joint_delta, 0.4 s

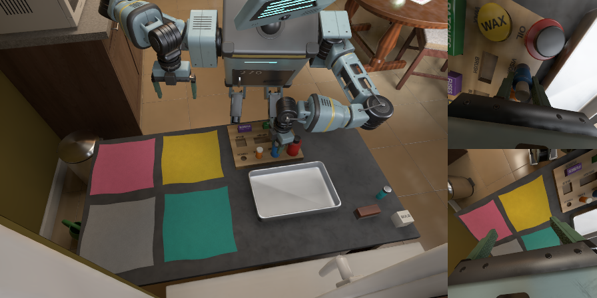R joints 22 120 37 125 -53 90 -132, 370 -320 312, 0 0 -100, 0 100 0, 110. L joints 110 25 -84 117 79 -96 22, 412 57 77, 1 0 -100, 93 36 1, 35. Torso joints 295. Base. Camera 1035 -124 925, -58 -3 -81, -4 100 -1

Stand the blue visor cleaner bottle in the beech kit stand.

L501500497499500502500517 B500500500
